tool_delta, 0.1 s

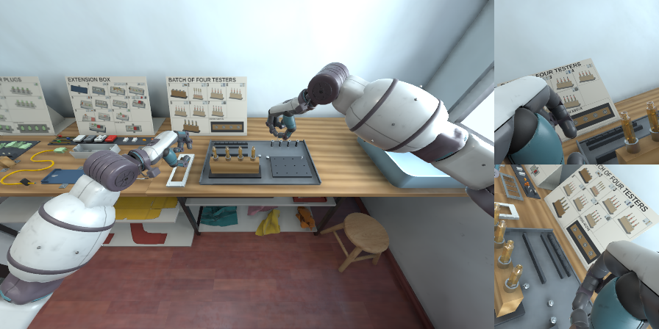R 121 377 535, -1 100 1, -64 -1 77, 0, tips 24 47 133, 28 65 136, 9 54 84. L -218 411 471, 39 80 45, -7 51 -85, 10, tips 24 -36 133, 26 -80 135, 9 -54 92. Base. Head 0 45. Camera 545, 0 71 71, 100 0 0

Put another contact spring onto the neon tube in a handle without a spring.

R545520481500500500500t501502499i500497498m500500500 L500500500t500500500m499500500 B500500500
